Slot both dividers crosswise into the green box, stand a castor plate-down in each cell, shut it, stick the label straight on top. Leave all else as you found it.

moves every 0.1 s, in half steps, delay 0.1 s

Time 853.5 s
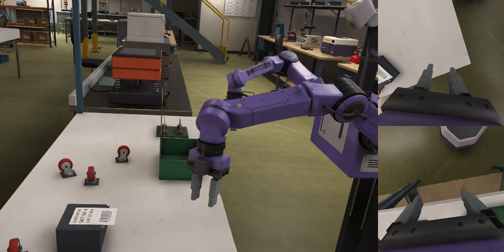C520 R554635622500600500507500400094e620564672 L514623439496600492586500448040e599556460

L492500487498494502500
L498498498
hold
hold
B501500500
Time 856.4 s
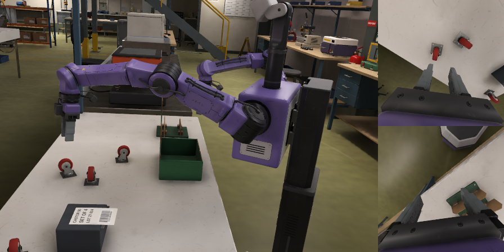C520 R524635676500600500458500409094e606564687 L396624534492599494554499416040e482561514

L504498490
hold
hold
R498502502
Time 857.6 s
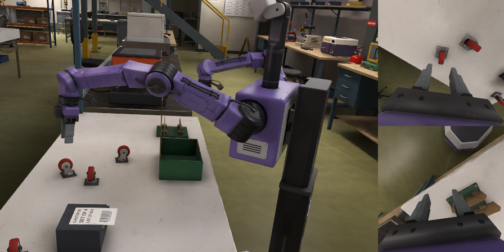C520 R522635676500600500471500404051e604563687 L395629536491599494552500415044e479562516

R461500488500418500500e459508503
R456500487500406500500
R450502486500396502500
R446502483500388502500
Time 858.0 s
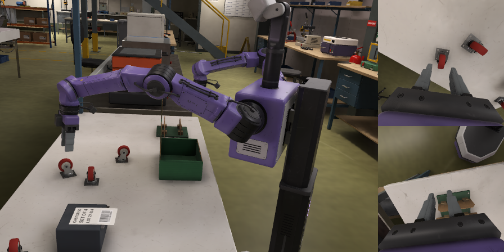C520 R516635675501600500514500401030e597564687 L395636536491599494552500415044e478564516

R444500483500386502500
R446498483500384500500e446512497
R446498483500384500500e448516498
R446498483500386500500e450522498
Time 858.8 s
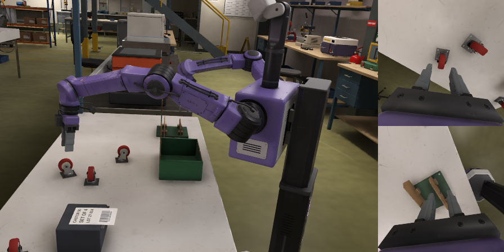C520 R498635670500600500598500483030e580568686 L395636536491599494552500415044e478564516

R486530496
R496528499500488500500
hold
R500506500
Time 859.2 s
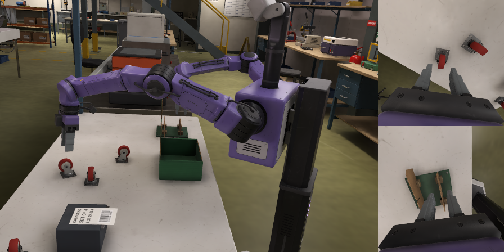C520 R495638669501600500600499507030e576570686 L395636536491599494552500415044e478564516

hold
hold
R500526500
R498550500
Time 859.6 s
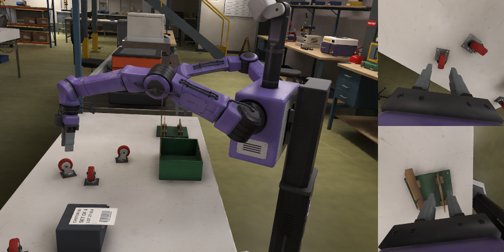C520 R495639669500600500600500507030e576570686 L395636536491599494552500415044e478564516

R500572500e491534507
R500572500e493534507
R500552500e497526506
Re498510502
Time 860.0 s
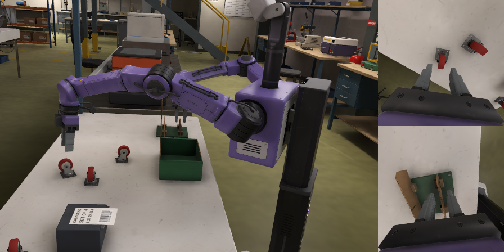C520 R495650669501600500600499507030e575574686 L395636536491599494552500415044e478564516

hold
hold
hold
hold
R500500500500500500470
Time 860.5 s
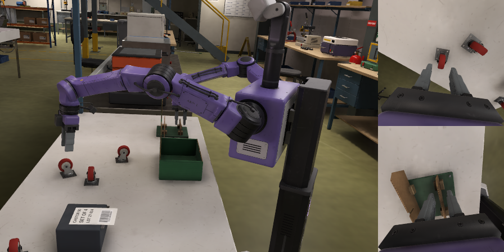C520 R495652669500600500600500507030e574576687 L395636536491599494552500415044e478564516

hold
hold
hold
R500488500
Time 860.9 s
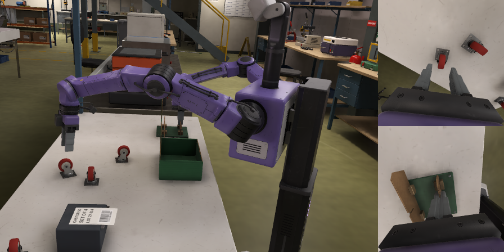C520 R495652669500600500600500507002e574576687 L395636536491599494552500415044e478564516

R500464500500502500500
R496438497498518502500
R491418494496540501500
R484422489494562501500
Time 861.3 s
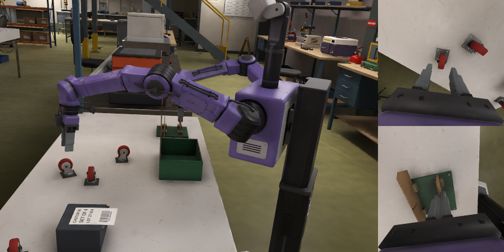C520 R495646668500600499600500503002e575574686 L395636537491599494552500415044e478564516

R480444489494574499500e488468484
R474470486494586499500
R470490485494598501500
R466496484495608503500
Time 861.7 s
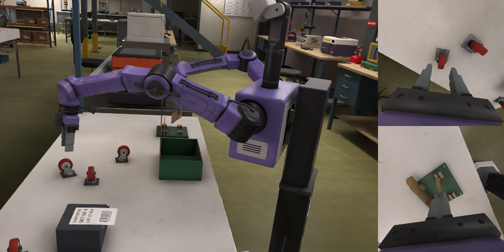C520 R491637667499600496592500461002e574568684 L395636536491599494552500415044e478564516

R464496484498614502500e470470473
R462494484502616498500e461468465
R462494484503614494500
R466496486505600493500
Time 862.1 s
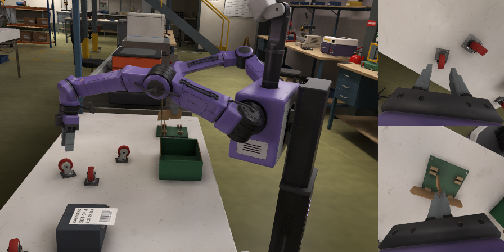C520 R486637664497600497551499414002e569563680 L395635536491599494552500415044e478564516

R473500490503578492500
R483504491503552494500
R492508497500528498500
R496508499
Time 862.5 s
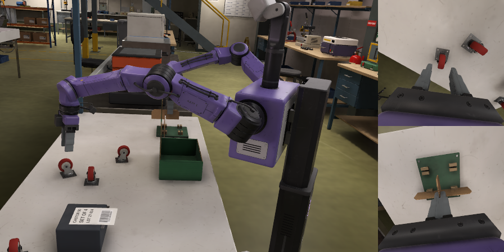C520 R481637662500600500510500401002e562558673 L395636536491599494552500415044e478564516

R500506500
hold
hold
hold
R500510500
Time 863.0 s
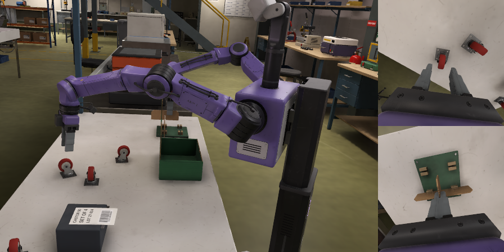C520 R481638662500600500507500400002e561558672 L395636536491599494552500415044e478564516

R500518500
R500530498
R500534498
R500540498e493520507
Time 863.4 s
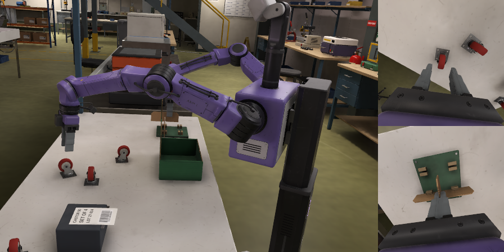C520 R481641662500600500507500400002e560559672 L395636536491599494552500415044e478564516

R500542500
R502544500
R502548502
R500546502
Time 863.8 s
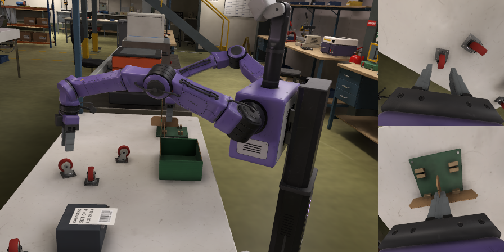C520 R481647662500600500507500400002e559562673 L395635536491599494552500415044e478564516

R500544500
R500532500
R500518500
R500502500
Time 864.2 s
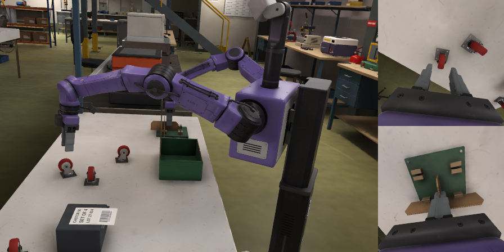C520 R481652662500600500508500400002e557564673 L395635536491599494552500415044e478564516

R500488500
R500476500
R500462500
R502456498e512484500
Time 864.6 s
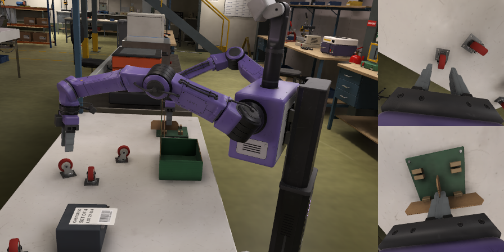C520 R481650662500600500508500400002e558563673 L395636537491599494552500415044e478564516

R502458498e510488502
R500472500
hold
hold
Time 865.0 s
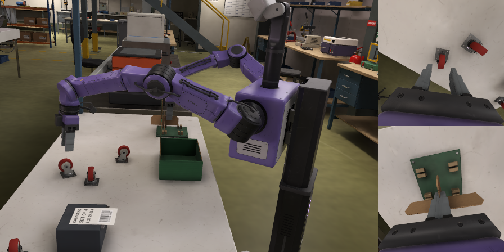C520 R481644662500600500507500400002e559561673 L395635536491599494552500415044e478564516

hold
hold
R513476482
R528452462
R555436426
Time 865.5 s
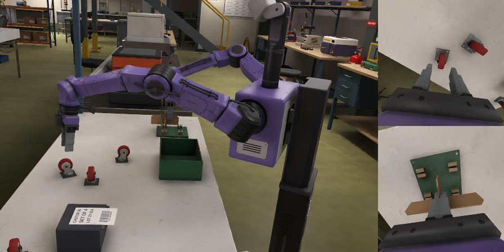C520 R482643661500600500508500400002e560561673 L395636537491599494552500415044e478564516

R576436395e548438490
R592448371500500498500e547438483
R596458359e540442476
R589468352e524444463
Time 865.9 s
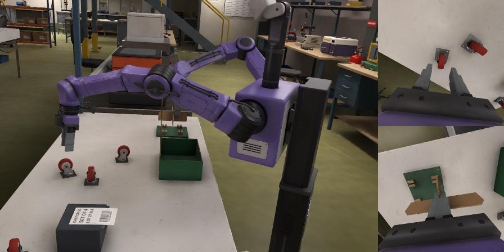C520 R491633647499600500507500400002e567551671 L395636536491599494552500415044e478564516

R578474344e508446451
R563480338e486450435
R546484329e468456422
R526490326e448464407
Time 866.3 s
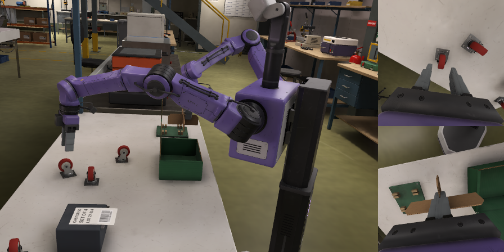C520 R505628619500600501507501400002e570542664 L395636536491599494552500415044e478564516

R508496323e436474394
R494500321e430486383
R484504323e429498377
R480506333e436508380
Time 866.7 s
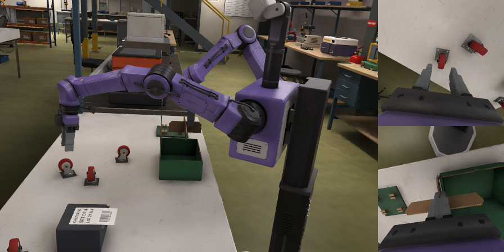C520 R506627591500600501507501400002e560537648 L395636536491599494552500415044e478564516

R482508349e447514390
R488516389e461518417
R491522428e472516445
R496520463e484512473
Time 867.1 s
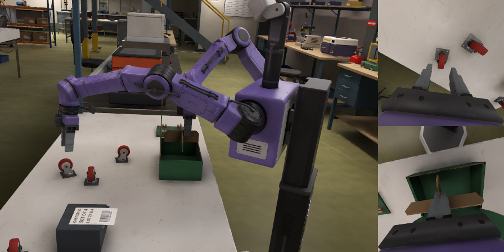C520 R503629569500600501507501400002e551538629 L395636536491599494552500415044e478564516

hold
hold
hold
hold
R500516502 L497528495
